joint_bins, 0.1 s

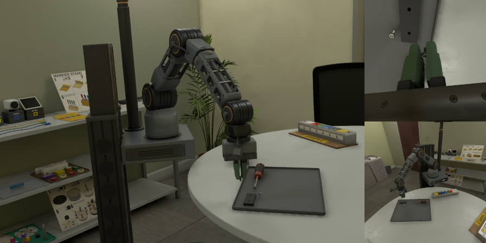R joints 66 44 90 0 46 -151, 269 -468 84, 1 -1 -100, -100 9 -1, 8. Torso joints 463. Base. Camera 12 -1572 483, 8 98 -20, 99 -10 -7

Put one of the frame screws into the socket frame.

122 117 143 127 124 120 18 128 128 128 128
